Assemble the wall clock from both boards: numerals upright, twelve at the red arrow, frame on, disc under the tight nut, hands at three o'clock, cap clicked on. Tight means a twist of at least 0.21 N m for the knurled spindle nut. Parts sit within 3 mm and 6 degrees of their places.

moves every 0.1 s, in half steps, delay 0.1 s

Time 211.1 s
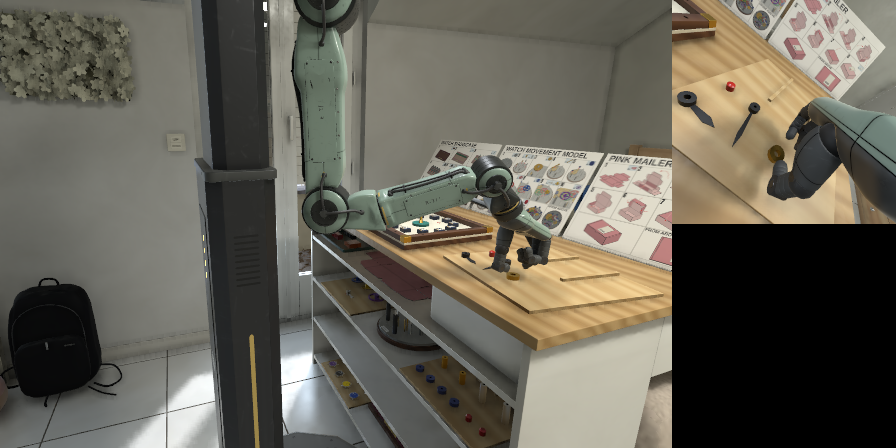C515 R604589471500600500593500538025t522526629i522587630m508553590r486548580e495549464

R498524501
R500514500t500504500i500495500
R500506500i500495500
hold
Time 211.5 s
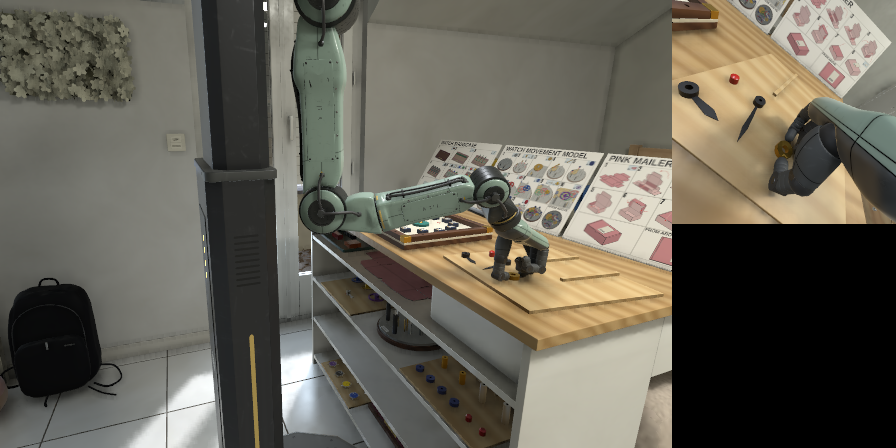C515 R604593471500600500593500537017t522531629i523581630m508553590r486548580e494549464

Rt500502500i500496501
Rt500498500i500496501
Ri500495501
Ri500498500
Rt501506498i501495497m500500498r500500499
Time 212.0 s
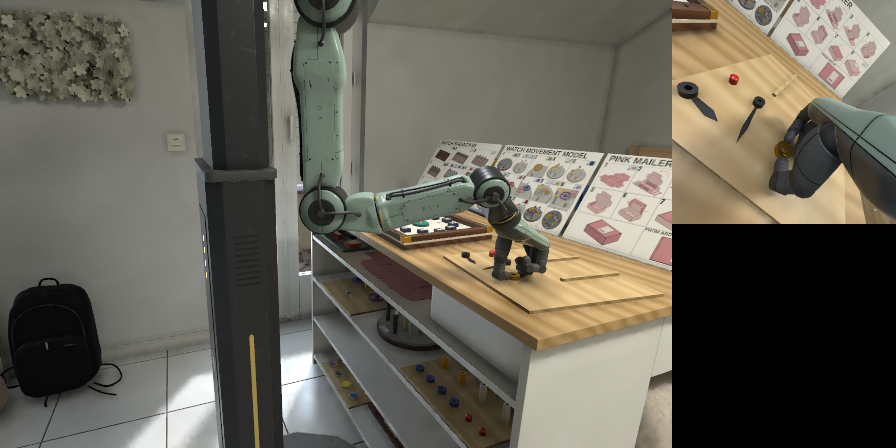C515 R605592471500600500593500537016t522530629i523577631m508553590r486548580e494549464

Rt502512496i502491495m500499496r500500496
Rt502515495i503487494
Rt501511497i502489496m500500496r500500496
Rt500507498i501492498m500500496r500500497
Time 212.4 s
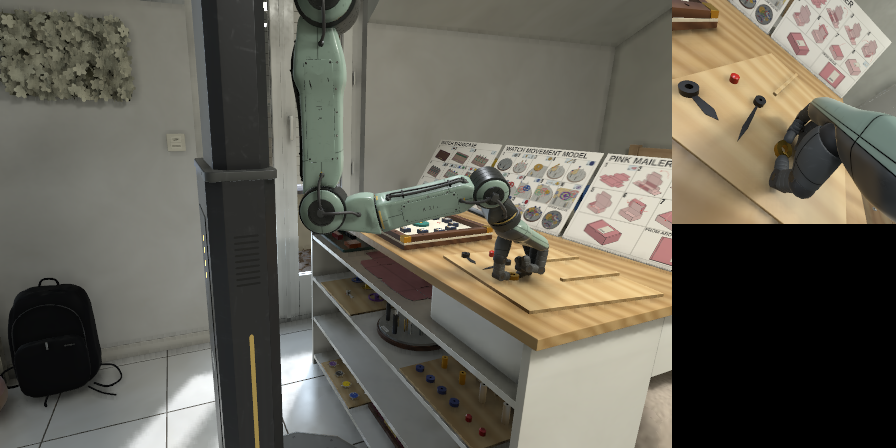C515 R604593471500600500593500537011t523533628i524576629m508552586r487549576e494549464

Rt500506498i500493498m500500496r500500497
Rt501507497i501492497m500500496r500501497
Rt501508497i502490496m500500496r500501497
R502500499t501511496i502488495m500500496r500501497
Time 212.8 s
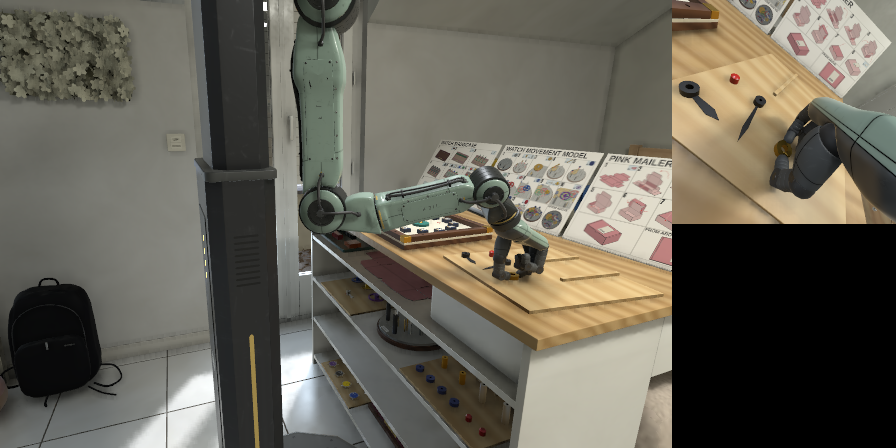C515 R604593471500600500593500538011t523534628i524577630m508552581r486549572e494549464

R500482500t500512495i502487494m500501497r500501497
R499462504t500511495m500501498
R495444523t500506497i501492497m500501498r500501498
R487436544t500504498i501494498m500501498r500501498
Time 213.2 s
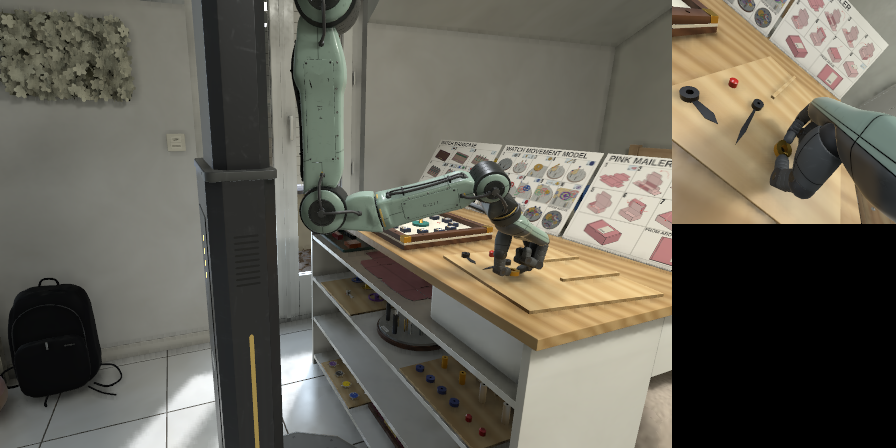C515 R604587472500600500593500537011t522534629i523577630m508553577r486550569e494549464

R478440570t500505498i501493497m500501499r500501499
R472450591500500500500t501506497i502491496
R470470602t501508496i502490495
R468488605t501510495i502488494
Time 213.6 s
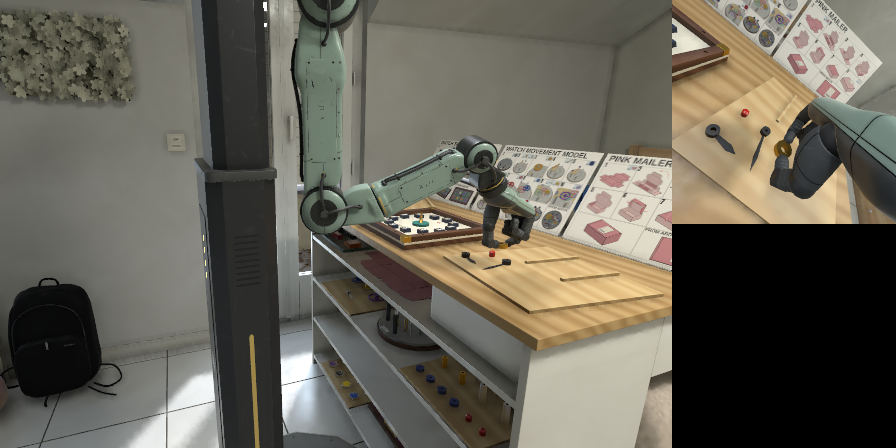C515 R599575489501600499593500537012t523534629i524577630m508554575r486551567e492549464

R466496605t500512495i502487494
R467498607i503486494
R467498607
R469498606
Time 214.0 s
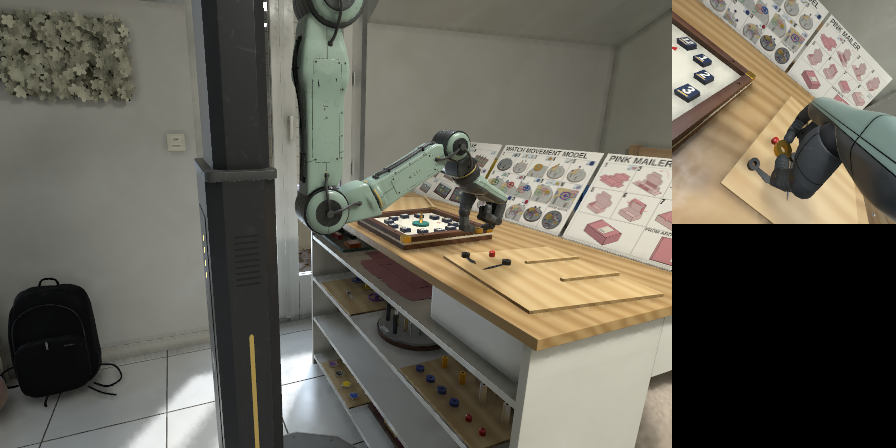C515 R591574512500600499593500537012t522534629i524577630m508554575r486551567e493549463

R467498607
R466496610
R466496611
R466496611
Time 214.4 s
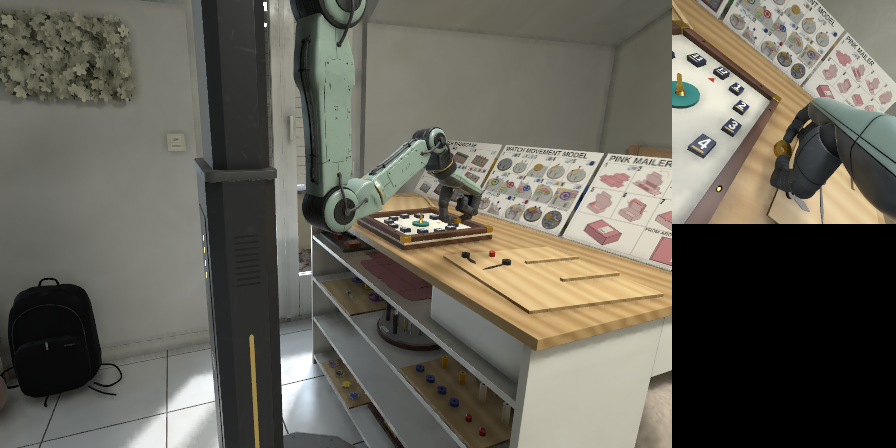C515 R584573536501600499593500537012t522534629i525577630m508554575r486551567e500549468

R466496611
R466496611
R467498607
R470498602
